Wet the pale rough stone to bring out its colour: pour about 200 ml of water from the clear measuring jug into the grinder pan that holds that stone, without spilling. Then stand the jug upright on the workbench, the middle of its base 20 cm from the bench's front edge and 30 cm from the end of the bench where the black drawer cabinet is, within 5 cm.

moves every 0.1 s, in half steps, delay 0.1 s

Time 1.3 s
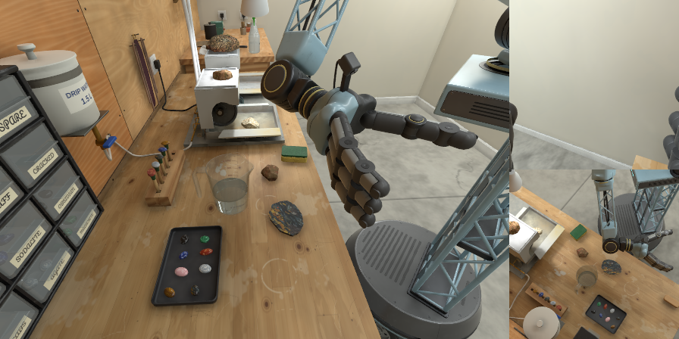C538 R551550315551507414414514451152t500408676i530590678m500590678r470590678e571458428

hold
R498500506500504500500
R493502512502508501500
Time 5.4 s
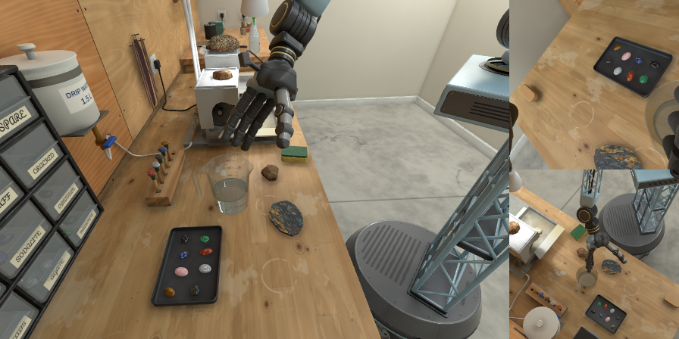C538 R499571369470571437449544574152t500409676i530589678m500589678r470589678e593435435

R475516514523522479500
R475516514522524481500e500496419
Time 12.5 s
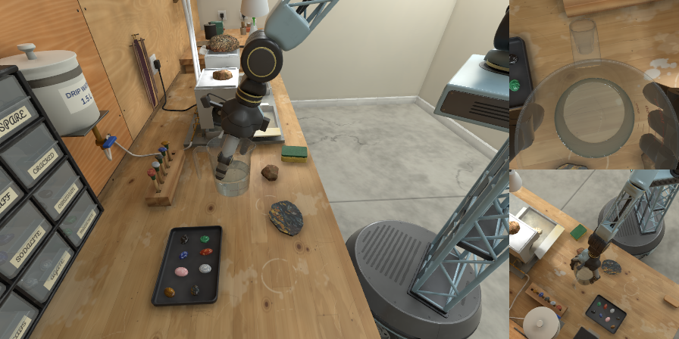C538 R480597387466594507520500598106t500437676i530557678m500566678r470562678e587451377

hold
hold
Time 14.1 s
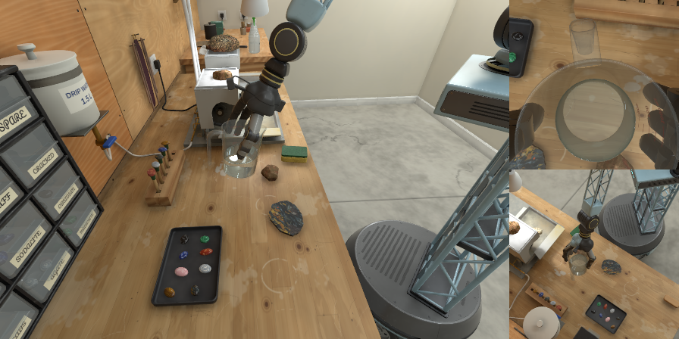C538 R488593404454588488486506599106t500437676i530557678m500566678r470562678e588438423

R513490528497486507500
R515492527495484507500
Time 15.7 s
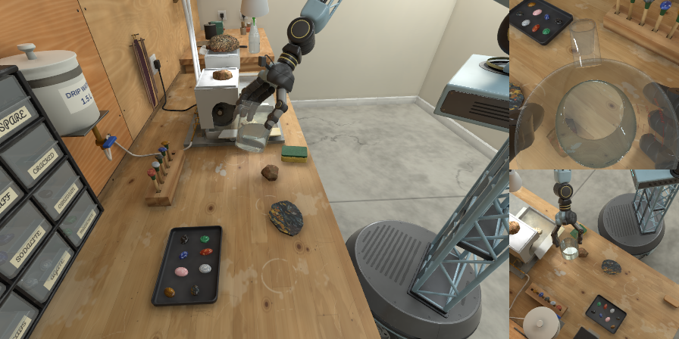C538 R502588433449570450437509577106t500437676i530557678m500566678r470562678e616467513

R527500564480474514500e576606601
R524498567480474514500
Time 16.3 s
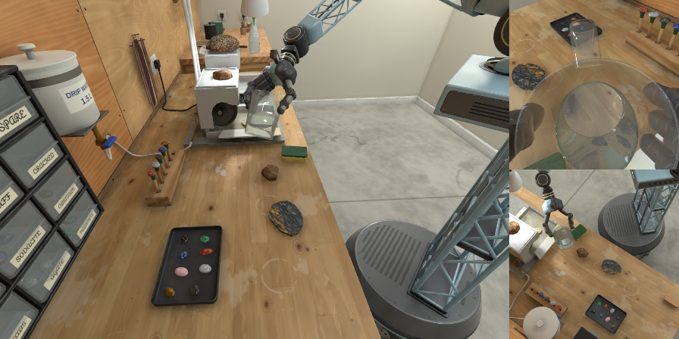C538 R509588451459554427417511555106t500437676i530557678m500566678r470562678e632493533

R506502547485468505500
R503504544484470503500
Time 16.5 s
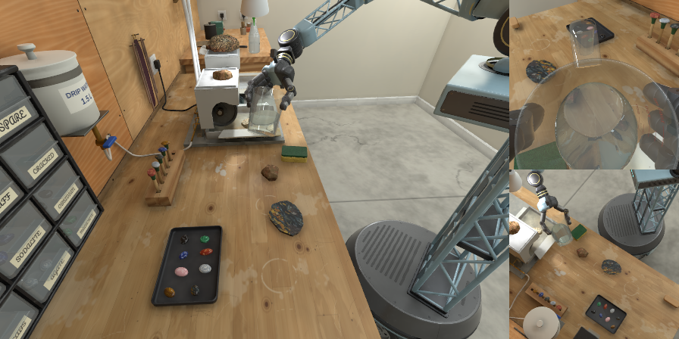C538 R510588458469548418410512541106t500437676i530557678m500566678r470562678e632504536

R502506539484472503500
R503506531484478503500
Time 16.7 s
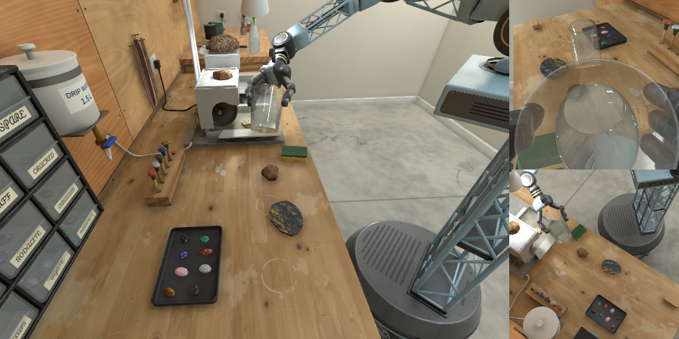C538 R511589463477543412406513531106t500437676i530557678m500566678r470562678e629510536

R502508524482484502500
R500508517480490503500
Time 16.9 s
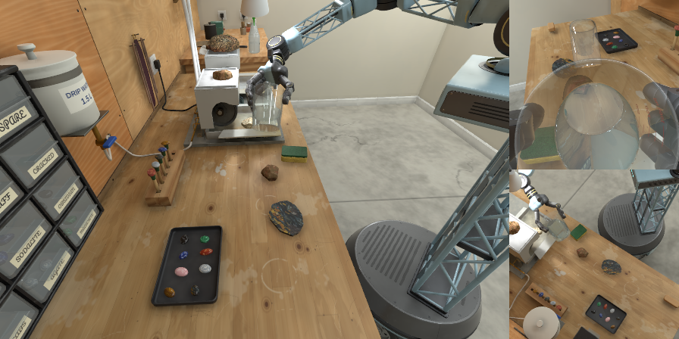C538 R511590466482539410404513524106t500437676i530557678m500566678r470562678e628514536

R500510511478494502500
R502510507478498500500
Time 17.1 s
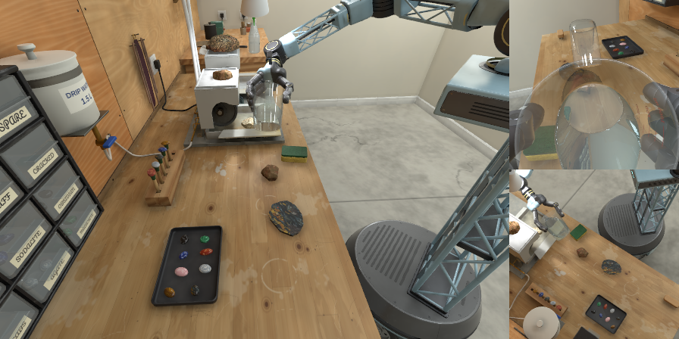C538 R512590468486532406403513519106t500437676i530557678m500566678r470562678e627520536

R500508504480500501500
R500506504485500501500
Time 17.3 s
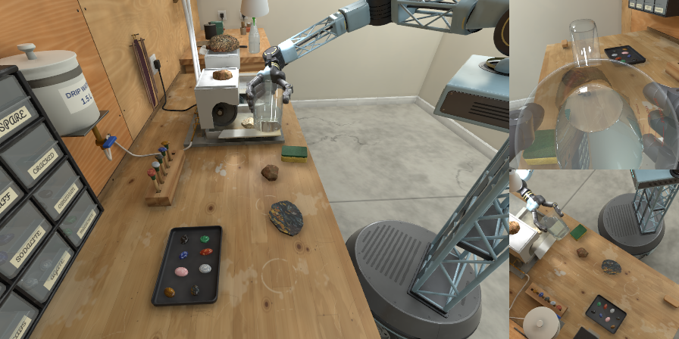C538 R512592469487525404403514517106t500437676i530557678m500566678r470562678e626526536

R500506504487500500500
R501504503489500500500
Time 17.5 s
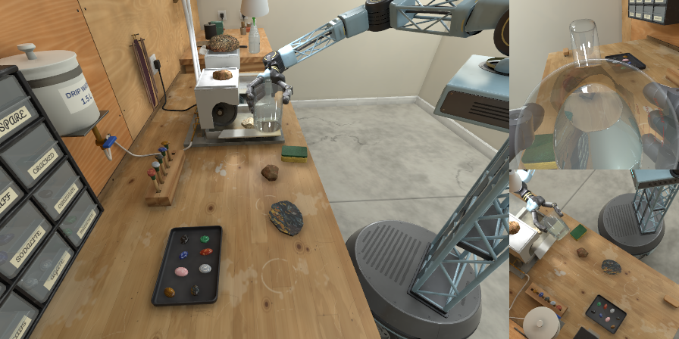C538 R512593469487519403402515516106t500437676i530557678m500566678r470562678e626533536

R501502503491500501500
R499502502493500502500
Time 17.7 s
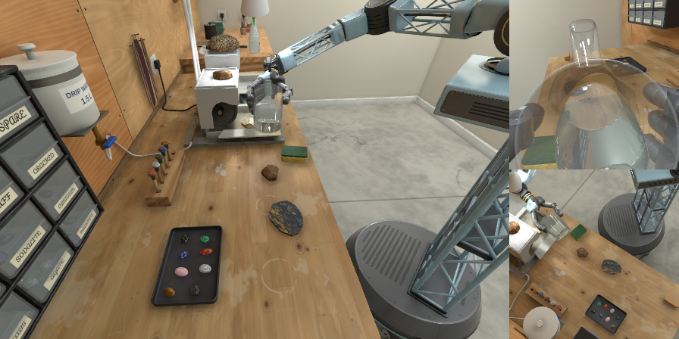C538 R512593470487516402402515516106t500437676i530557678m500566678r470562678e626534536

R500500500494500500500
R502500501494500500500
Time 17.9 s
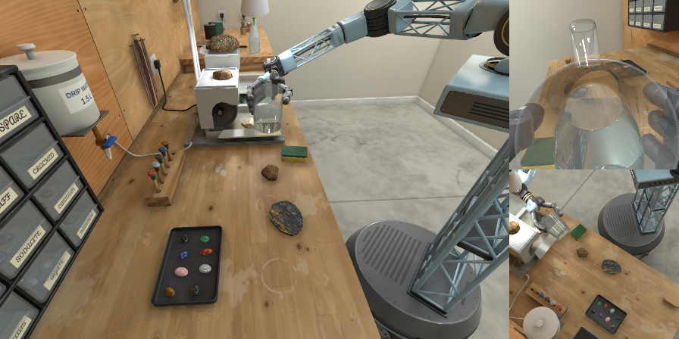C538 R512594470487513402402515515106t500437676i530557678m500566678r470562678e626537536

hold
hold
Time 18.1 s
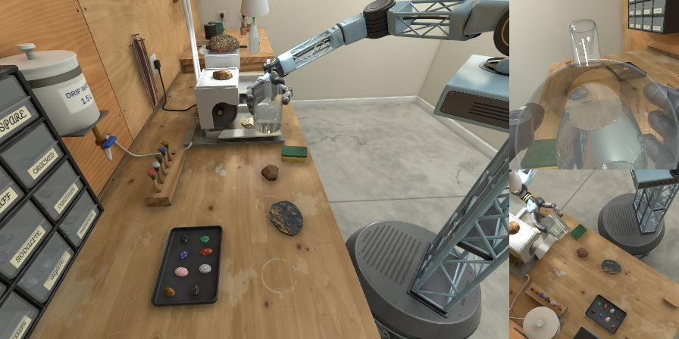C538 R512594470487512402402516515106t500437676i530557678m500566678r470562678e626538536

R500498500
hold
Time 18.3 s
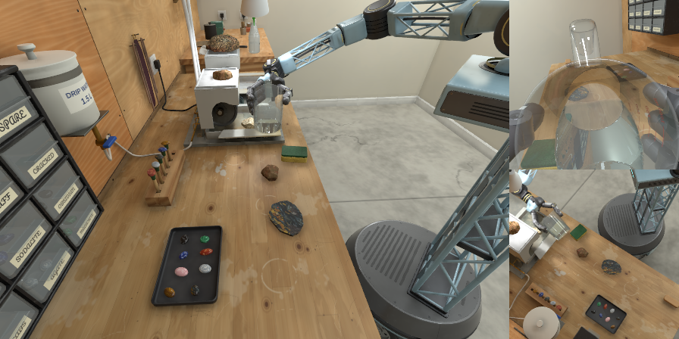C538 R512594470487511402402516515106t500437676i530557678m500566678r470562678e626538536

R500498500
hold
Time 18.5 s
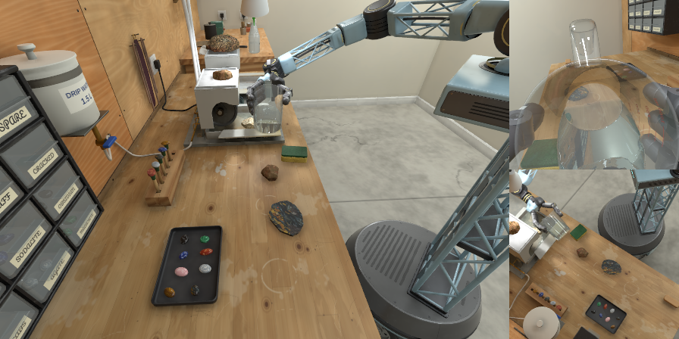C538 R512594470487511402402516515106t500437676i530557678m500566678r470562678e626538536

hold
hold
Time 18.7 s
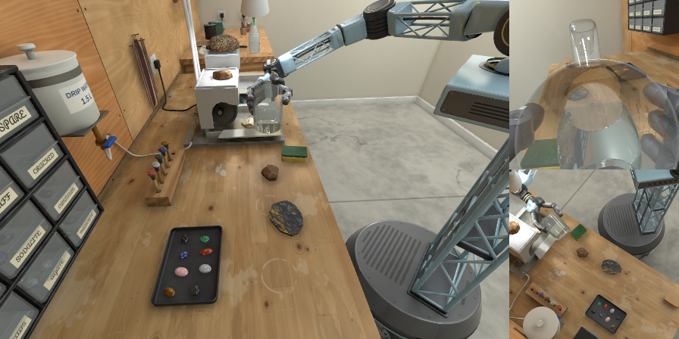C538 R512594470487511402402516515106t500437676i530557678m500566678r470562678e626538536

R500498500497500501500
hold
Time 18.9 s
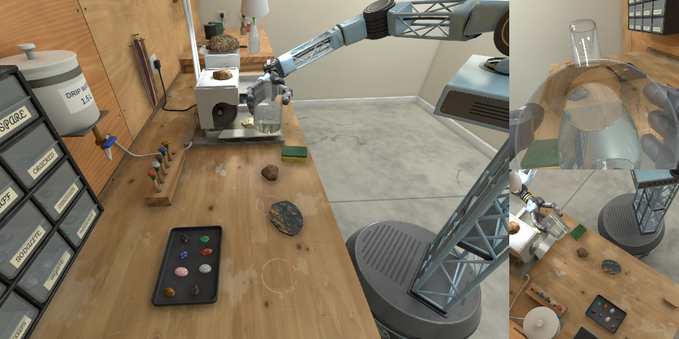C538 R512594470487511402402516515106t500437676i530557678m500566678r470562678e626538536

R501500503496500500500
R501502503494500500500
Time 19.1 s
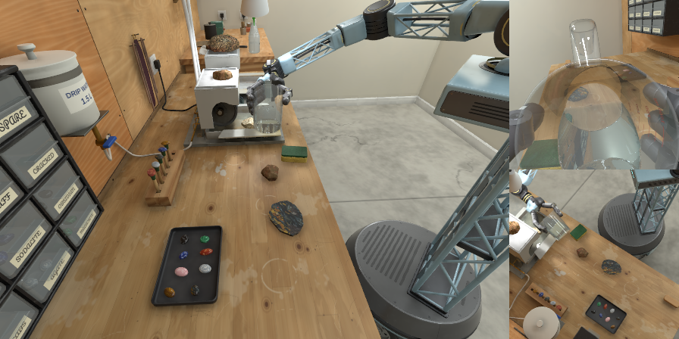C538 R512594470487511401402515515106t500437676i530557678m500566678r470562678e626539536

R501504503492500499500
R501502503491500501500
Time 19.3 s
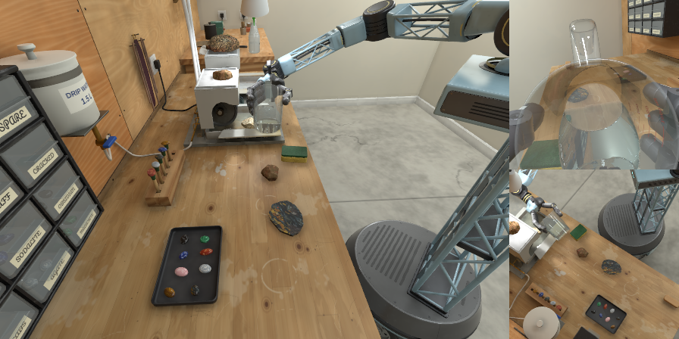C538 R512595470487508401402516515106t500437676i530557678m500566678r470562678e626541536

R500500504491500501500
R500500504491500501500
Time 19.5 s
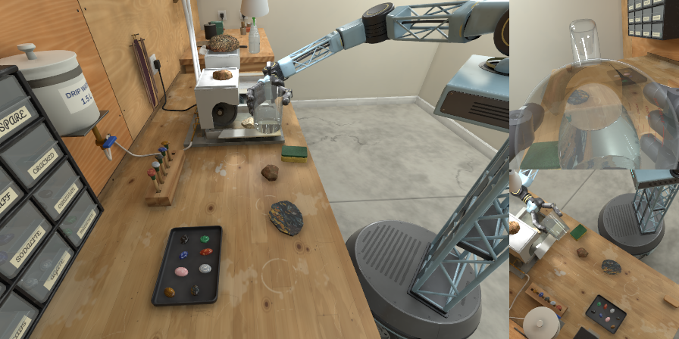C538 R512595471487505401402516514106t500437676i530557678m500566678r470562678e626543535

R501500503491500501500
hold
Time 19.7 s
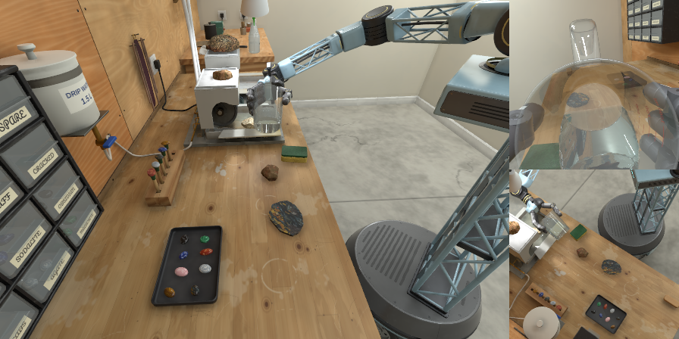C538 R512595471487503401402516514106t500437676i530557678m500566678r470562678e626544535

R500498500500500500500
R501496498504500500500e506492502
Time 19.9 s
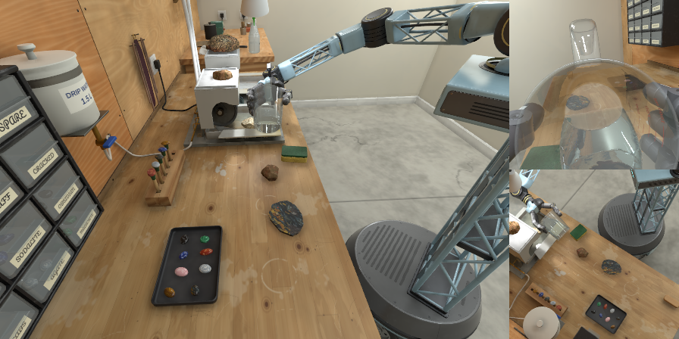C538 R512595471487501401402516513106t500437676i530557678m500566678r470562678e626545535

R500492494513500499500e504472506
R502486490520500499500
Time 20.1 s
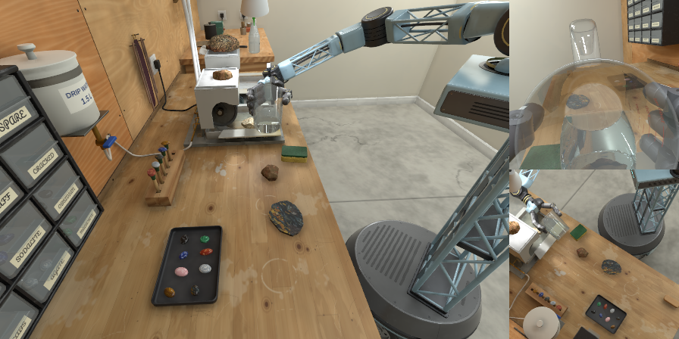C538 R512595471487504401402516514106t500437676i530557678m500566678r470562678e626543535

R500482483526502499500
R500480478529504498500
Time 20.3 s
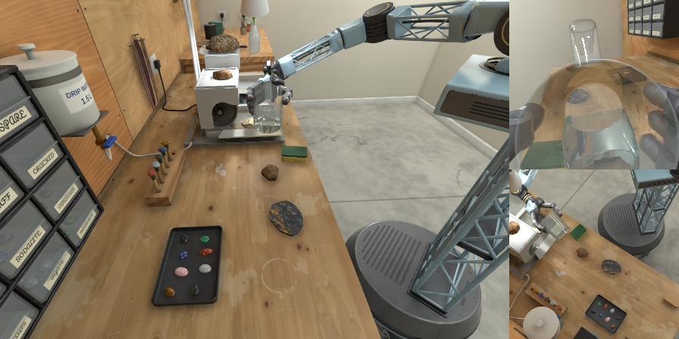C538 R512594470487510401402516515106t500437676i530557678m500566678r470562678e626539536

R500478470529508496500
R500480460527514495500
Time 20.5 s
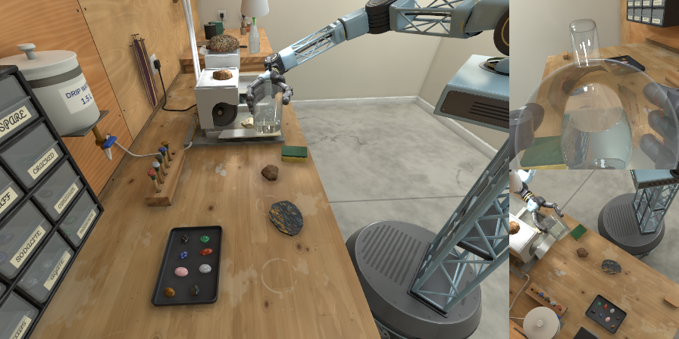C538 R512592467485524404403515519106t500437676i530557678m500566678r470562678e628525537

R501484447527520497500
R499486434525522496500
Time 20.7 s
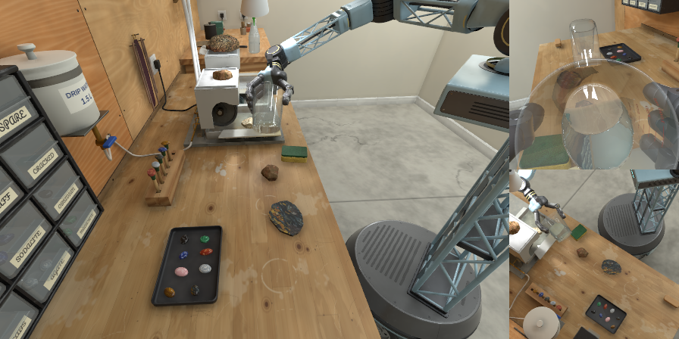C538 R511590462480534408405514526106t500437676i530557678m500566678r470562678e630515537

R498486420523522496500
R495488411522524493500
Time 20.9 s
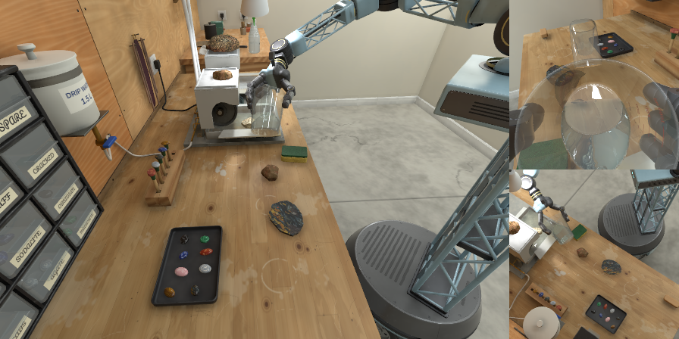C538 R511589455473542414407513536106t500437676i530557678m500566678r470562678e630506536

R494490402522522493500
R494492395522520493500
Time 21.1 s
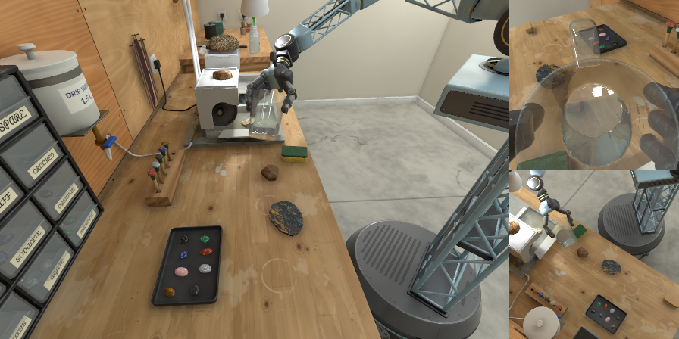C538 R510589445467550420411512545106t500437676i530557678m500566678r470562678e627495532

R492492390522518491500
R493492388521516491500
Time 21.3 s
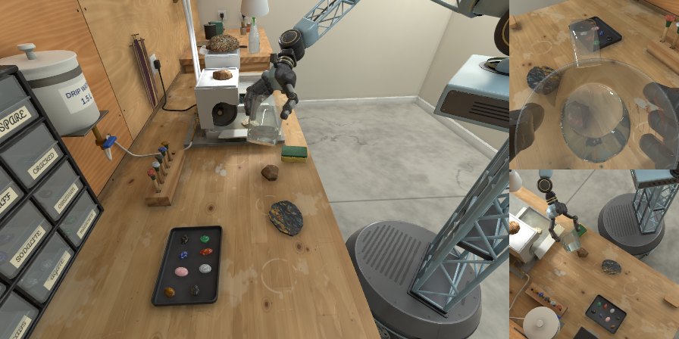C538 R508588433463557427415511552106t500437676i530557678m500566678r470562678e620484525

R495494387518514492500
R498498390518512492500e425410391
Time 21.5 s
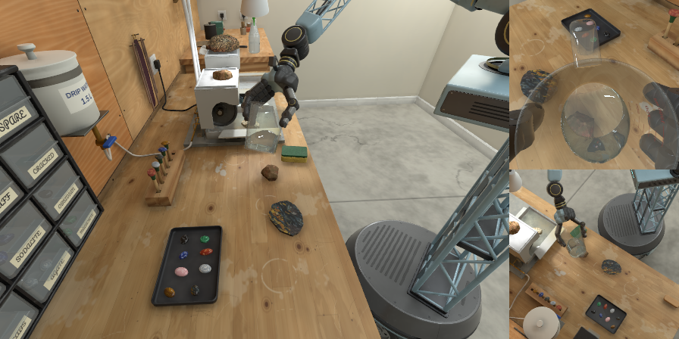C538 R507588421461564434419510557106t500437676i530557678m500566678r470562678e611473514

R501500400516510491500e432422391
R503500407514506492500e440434392
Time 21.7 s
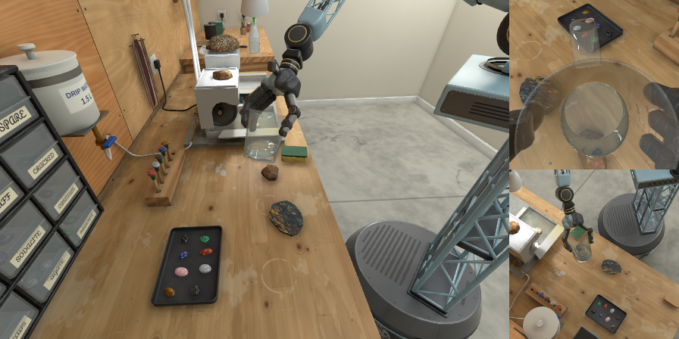C538 R507588413460568438421509561106t500437676i530557678m500566678r470562678e607468508

R502500415513504494500e447440391
R503500418513504494500e454444389
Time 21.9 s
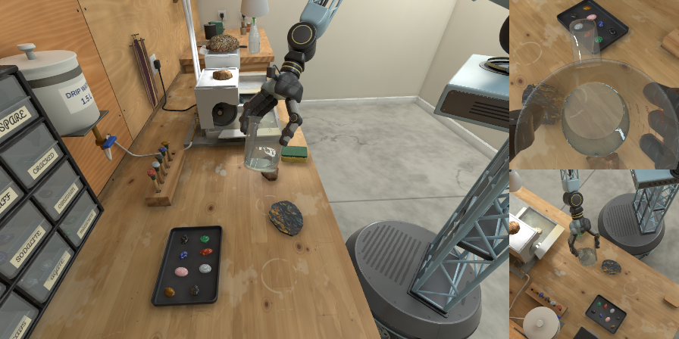C538 R507589403461572443423508563106t500437676i530557678m500566678r470562678e600461497

R502500420511504493500e461448387
R503500424511504493500e466452385
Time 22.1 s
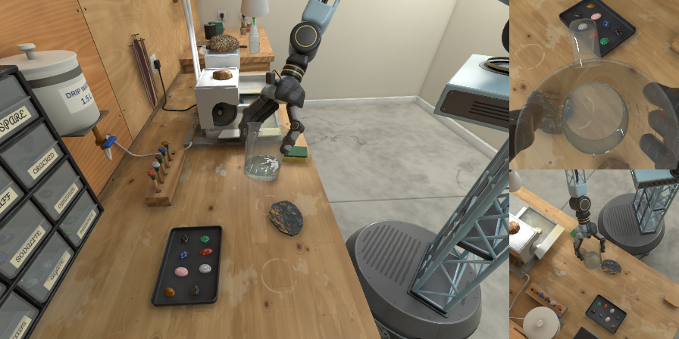C538 R507589394462576447424507565106t500437676i530557678m500566678r470562678e595456485

R502500430511504493500e472456385
R504500431508504495500e479462385
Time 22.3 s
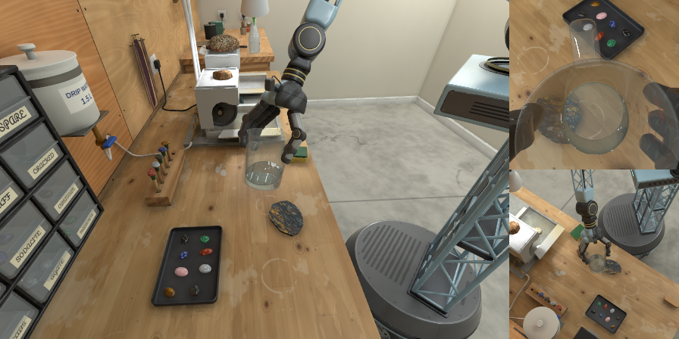C538 R507590385463579450425507566106t500437676i530557678m500566678r470562678e591451473

R502500430508504495500e484466387
R502500432510504495500e487470386
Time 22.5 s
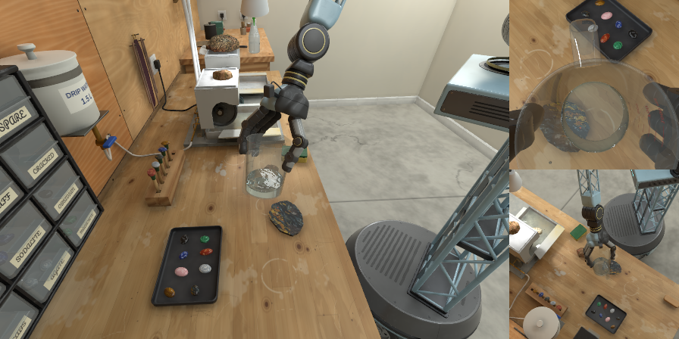C538 R507590378465581453426507567106t500437676i530557678m500566678r470562678e588447461

R502498430510504495500e492474390
R504498433510504495500e495480393
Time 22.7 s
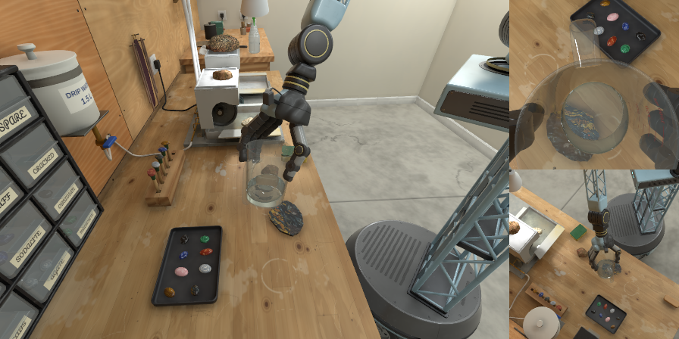C538 R507591368466584457428506569106t500437676i530557678m500566678r470562678e586443444

R504500431511504493500e499484395
R501498430511504493500e500490397
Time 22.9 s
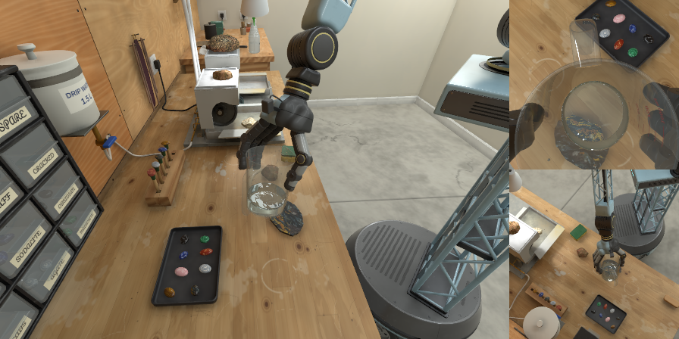C538 R507591363467586460429505570106t500437676i530557678m500566678r470562678e585442439

R502502426511504493500e500496402
R502502420510506495500e500502404
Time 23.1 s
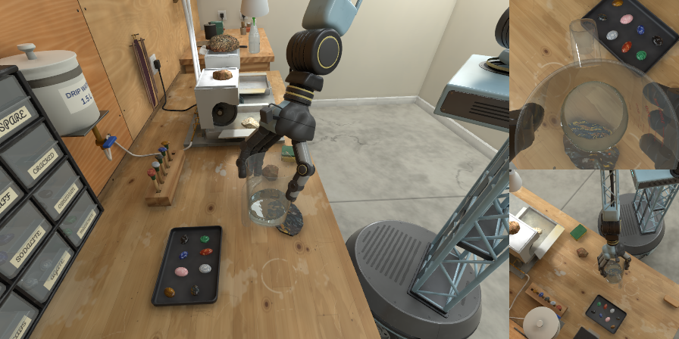C538 R507591353469588465430504571106t500437676i530557678m500566678r470562678e585441423

R503504412513506494500e495510404
R503512405511504493500e493520405
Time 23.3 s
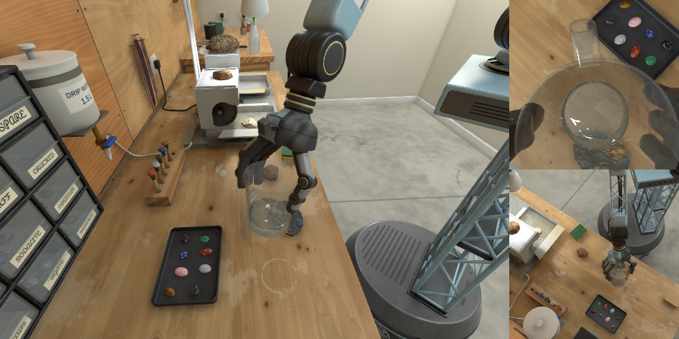C538 R507592347470590468431503572106t500437676i530557678m500566678r470562678e584441418

R501520404510504495500e491528403
R501528413e495532404
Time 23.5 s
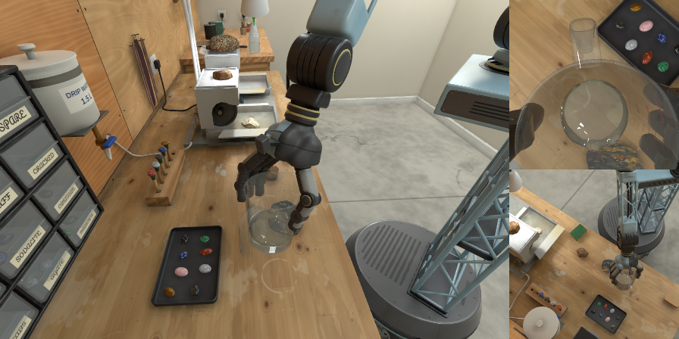C538 R507594334473592473433502574106t500437676i530557678m500566678r470562678e583445403

R502534420503502499500
R502538432
